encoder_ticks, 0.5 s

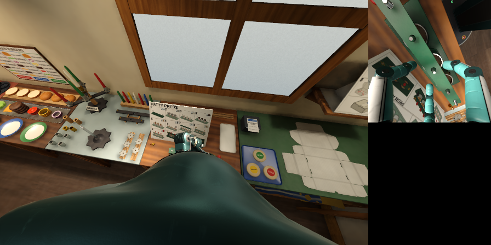R joints -13 -7 113 -36 -95 -114, 346 2 101, -6 2 -100, -49 87 5, 64, tips 0 -40 153, 35 20 152, -35 20 152. Torso joints 828. Base. Camera 97 11 887, 50 9 -86, 17 -99 0
1895,1964,3330,1636,972,756,64,0,-40,153,35,20,152,-35,20,152,828,0,0,2048

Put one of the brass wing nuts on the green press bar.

1714,2036,3342,1601,845,799,38,0,-26,153,23,13,152,-23,13,153,828,0,0,2048
